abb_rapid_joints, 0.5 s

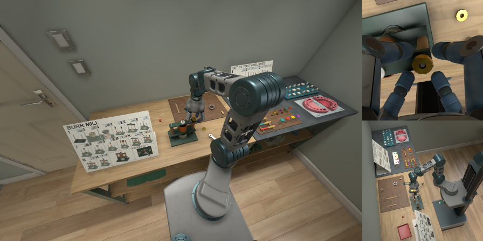R joints 40 -49 -4 123 0 61 156, 471 -62 999, 0 0 -100, -84 -54 0, 42, tips 0 -30 157, 30 0 158, 0 31 158, -30 0 158. Torso joints 593. Base. Head -15 50. Camera 14 143 1561, 62 -17 -76, -26 -97 0
MoveAbsJ [39.9,-48.7,-3.6,122.9,0.0,60.6,156.0], vmax, fine, tool0;
g_MoveTo 42.1;
Set_thumb [0.0,-30.1,157.4];
Set_index [30.1,0.0,157.7];
Set_middle [0.0,30.9,157.8];
Set_ring [-30.1,0.0,157.6];
Set_torso [593.3];
Set_base [0.0,0.0,0.0];
Set_head [-15.1,49.9];

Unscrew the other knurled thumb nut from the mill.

MoveAbsJ [39.9,-48.8,-3.5,123.0,0.0,60.5,155.3], vmax, fine, tool0;
g_MoveTo 18.8;
Set_thumb [0.0,-18.1,157.4];
Set_index [17.1,0.0,157.7];
Set_middle [0.0,17.9,157.8];
Set_ring [-18.1,0.0,157.6];
Set_base [0.1,0.0,0.0];
